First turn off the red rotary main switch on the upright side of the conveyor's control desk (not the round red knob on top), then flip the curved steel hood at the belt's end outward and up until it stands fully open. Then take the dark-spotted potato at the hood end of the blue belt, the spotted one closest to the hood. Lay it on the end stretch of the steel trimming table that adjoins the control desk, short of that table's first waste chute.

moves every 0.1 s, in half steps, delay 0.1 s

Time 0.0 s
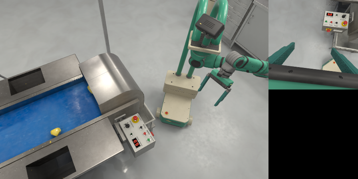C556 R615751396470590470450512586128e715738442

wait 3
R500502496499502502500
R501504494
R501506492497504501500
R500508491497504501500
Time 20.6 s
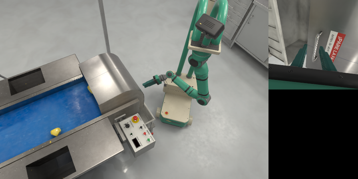C556 R525884515411542483461410481042e661868465

R504504521506502496500e485504495
R504502517505502498500e489502495
R504502517e491502496
R503502514503502499500e490502498
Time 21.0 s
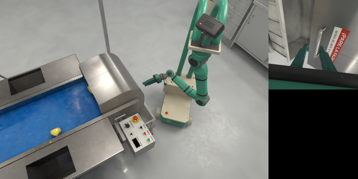C556 R525885520411544487459411478042e658869463

R502502510e493502497
R502502505501502498500
R500502504501500498500
R501500503
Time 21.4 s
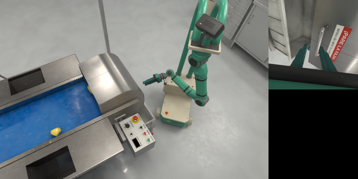C556 R526885522412545488458412478042e657869463

hold
hold
R477494503499494493500
R451492507499488487500
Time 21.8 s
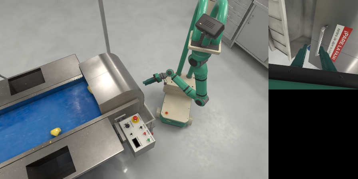C556 R526885522412546488458412478042e656869463

R429498508498484484500
R416506503496482483500
R423516497497488486500
R439524491499494493500
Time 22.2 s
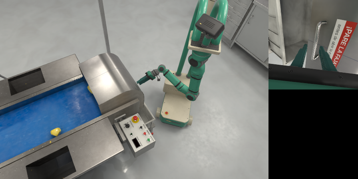C556 R509885523420556477450417473042e641877483

R457526488
R472520490
R486510496
hold
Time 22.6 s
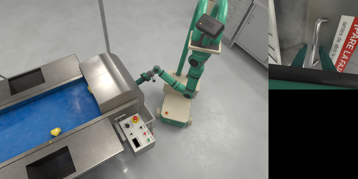C556 R501890521422557475449418473042e634878489

hold
R500500500500500500460
R500500500500500500460
R501500498500500500460
R503500499501500498486
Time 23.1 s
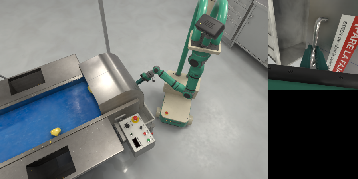C556 R500890521422557475449418473013e634878490

hold
hold
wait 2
R512480503496496500500
R525458509491490500500
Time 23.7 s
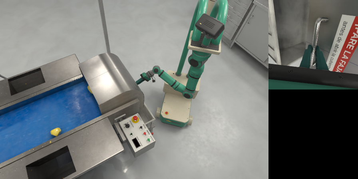C556 R500890521422557475449418473014e634878490

R540428518488486503500
R548408521486484503500
R549396522485482504500
R548390521484482506500
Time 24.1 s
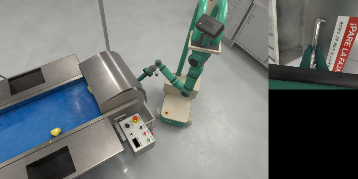C556 R508877524425555462452416474014e630879495

R546376520484484506500
R542374518486484507500
R535378515489486506500
R529380515489488504500e452486575
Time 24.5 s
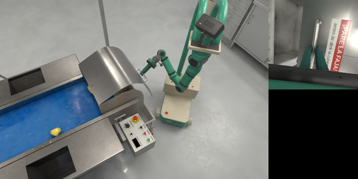C556 R518853529430549448456413477014e620878507

R523378512490488502500e450480585
R519378511492490503500e448472589
R514378508495492502500e452466595
R508378506497494503500e459458600
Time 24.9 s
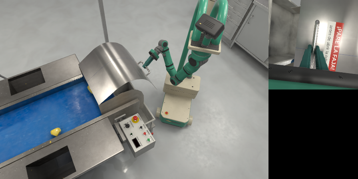C556 R524829531436547439457412477014e608874526

R503376503e466450603
R497376501e471442605
R494376499498500504500e476432610
R488376497498500504500e473422606
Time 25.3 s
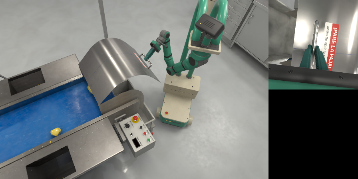C556 R526805532438547438456413477014e599863549

R483378495501500503500e476410605
R479380493501500503500e469402596
R474380491501500503500e456398577
R468380488501500503500e451394566
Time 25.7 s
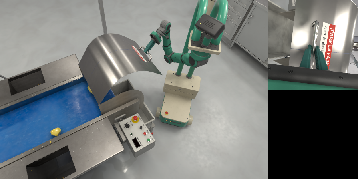C556 R524781531439550438454414476014e593842573

R464382487503504503500e470384568
R459386484503506503500e474382559
R455388483505508504500e461384540
R450390480507510505500e452386525
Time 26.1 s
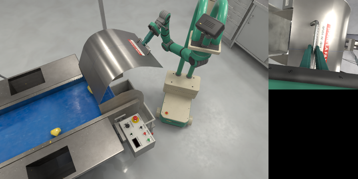C556 R519760528439552441452416475013e585815588

R446392479507512505500e451388513
R442394477507512505500e453388503
R439396475508514508500e456390496
R435400474508514508500e459394489
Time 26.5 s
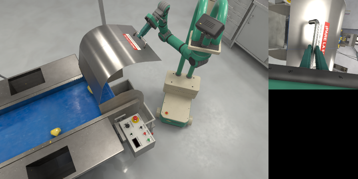C556 R510738524435555448451417474014e574788592

R431404472508514508500e460400481
R428406471507516510500e461406474
R424410469506516511500e465414470
R422414468505516513500e467420466
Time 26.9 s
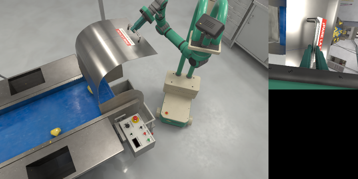C556 R496715517428555459451417474014e565764588

R419418467505516513500e467424461
R418420464505516513500e467426455
R416424463506516511500e469430451
R414430462504516511500e470434448
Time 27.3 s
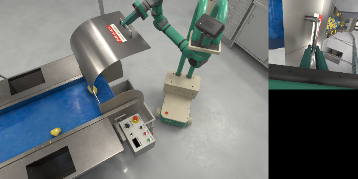C556 R479698509420552469454414476014e558745579

R412434462504514511500e470438443
R408436460504514511500e460452432
R407440459503514512500e458458427
R407446459504514511500e466458428
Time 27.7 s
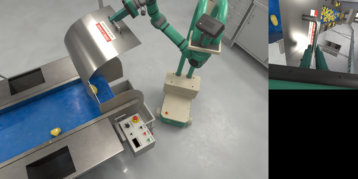C556 R461684500415548479457413477014e550731565

R407450457504512511500e472460429
R406454456502510510500e474464425
R404460456501508512500e473470423
R406462456500508511500e467484416
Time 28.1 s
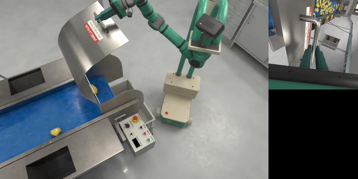C556 R441674490411544488459411479013e543720547

R417470461500506511500e464498417
R433478469499502508500e474502430
R462486483e473518451
R486492496e468538464
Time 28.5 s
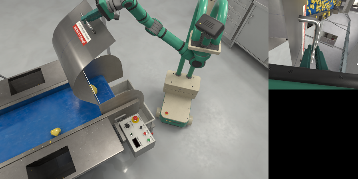C556 R425668481409540490463409481014e537716527

Re468544464
Re470540459
Re473538453
Re468544434
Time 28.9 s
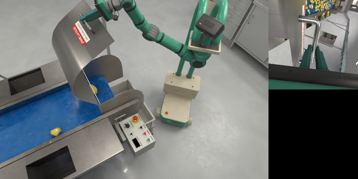C556 R424668481408539490463409481014e532722519

Re462554407
Re463548399
Re453568353
Re473546372
Re485532389
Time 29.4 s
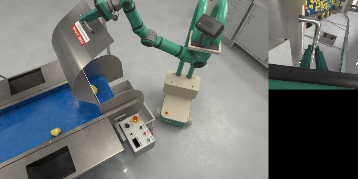C556 R424668481408539490463409481013e527727508

R501496503e492518383
Re494526344
Re505510369
Re512502394
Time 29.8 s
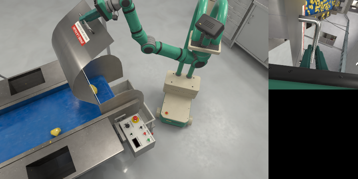C556 R423668481409539489464409481013e526730493

Re522488385
Re531484354
Re533478384
Re536476409
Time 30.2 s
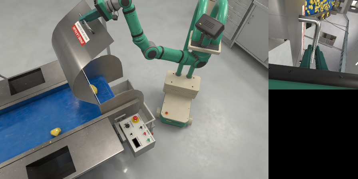C556 R423668481408539489464409481013e529728479

R504502502502502501512e538472408
R508500497e542468403
R522496485503502499500
R532490481502506501500
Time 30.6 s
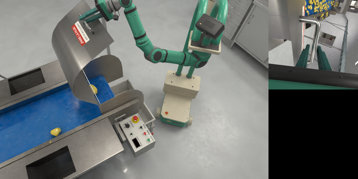C556 R425668481408538489465408481025e534724466

R536482468502506501500
R521480457502504501500
R501478448502504501500
R484478441502504501500
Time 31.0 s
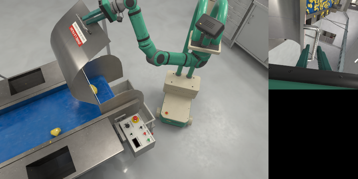C556 R430665476408537492465408482025e536724460

R475480441501504503500
R472486449501504503500
R474492456
R477496468
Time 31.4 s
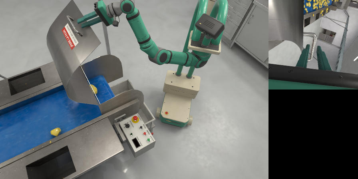C556 R425660462407536496465408482025e540718459

R482498477499500502500
R484500482
R482502486
R480502485
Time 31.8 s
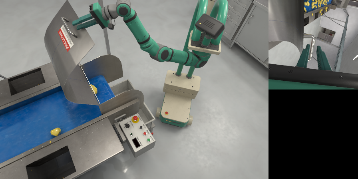C556 R421659458406535497466408482024e541714461

R493494490499500502500
R512476503497500507500
R537468514497498507500
R557474525500500500500
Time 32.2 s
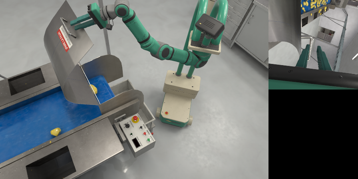C556 R420657456406533497468407483025e542712462

R573484532502500495500
R582496542501498494500
R581518544501496494500
R575540548501494492500
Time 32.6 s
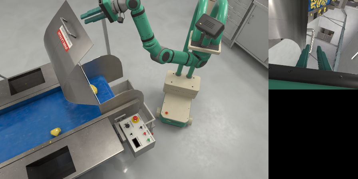C556 R435653463406534496467407482025e542716457

R561560546500492491500
R545580542500492489500
R531594538501494487540
R519600537500494489540
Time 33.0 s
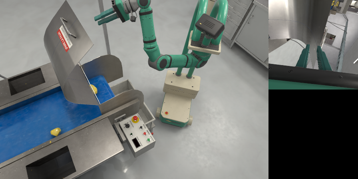C556 R449666473408538490464409480025e539728452

R512600532500492489540e496546474
R507596525500492489540e518520453
R505582519500494489537e526504455
R500566515500496489500e520498469
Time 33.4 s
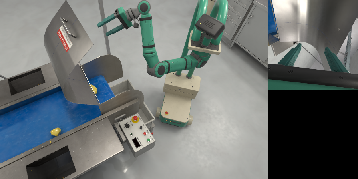C556 R452687480411544485460411478097e538738445

R500542509501496492500e514494484
R499520502
R500504500
hold
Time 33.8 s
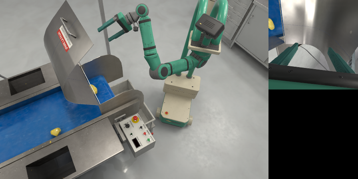C556 R452697482414548482457413476104e541738440

hold
R503522512491504500504e516496479
R509548524482508501500e534490458
R512570532474512500500e534500456
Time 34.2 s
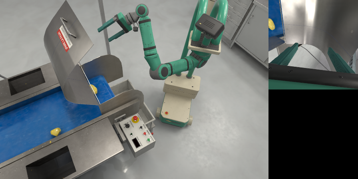C556 R452699483414548482456413479108e542737439

R512586538470516498500e518520469
R510596537469516497500
R509596534466516498500
R505596533468518499500
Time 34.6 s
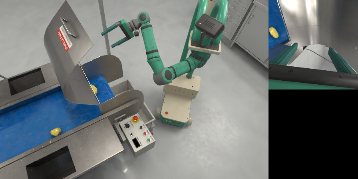C556 R455717491412544480455411504108e547741431

R502596531469518497500
R499596523469516497500
R494594519469518497500
R488596512469518497500
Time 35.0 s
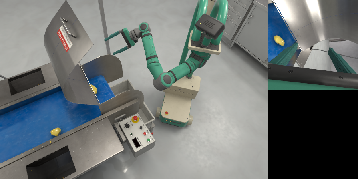C556 R455738498410539481457416532108e548749427

R485596509469518497500
R480594500469520495500
R476590496469520495500e517546477
R470588489471522496500
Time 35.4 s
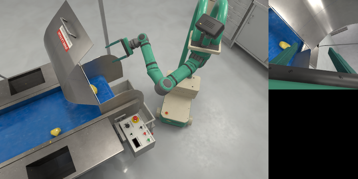C556 R452760500408537485461428558108e550757423

R466586487471522496500
R463582479471522496500
R462580477472524494500
R460576472472524494500
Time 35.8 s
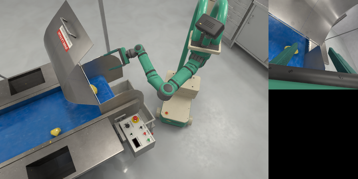C556 R445777497407536490469443576108e554766418

R459570473472524494500
R459566473475524493500
R461564474475524493500e513484490
R463560475473524492500e507476494
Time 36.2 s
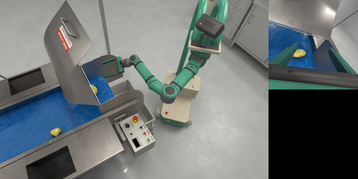C556 R435795491408540500484465592108e559767414

R464558478474524491500e502474501
R465556480475524491500e496470505
R467554481475526491500
R470552483474526491500
